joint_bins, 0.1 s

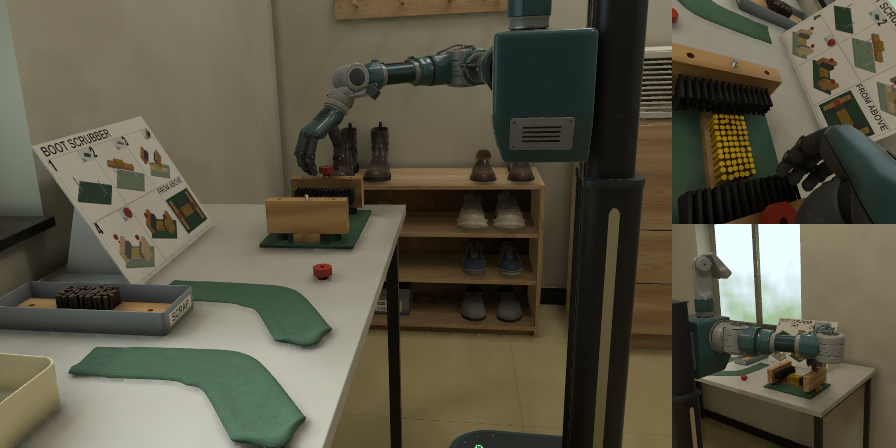R joints 84 74 -86 113 96 -53 -15, 490 -212 888, 0 0 -100, 63 78 0, 53, tips 14 10 124, 21 78 125, 4 78 125, -12 78 122, -28 80 110. Torso joints 603. Base. Camera 121 1235 1176, 22 -94 -27, -97 -22 -5

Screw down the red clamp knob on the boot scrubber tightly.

126 124 130 126 126 128 130 103 128 130 128 128 128 128 128 128 128 128 128 128 128 128 128 129 128 128 128
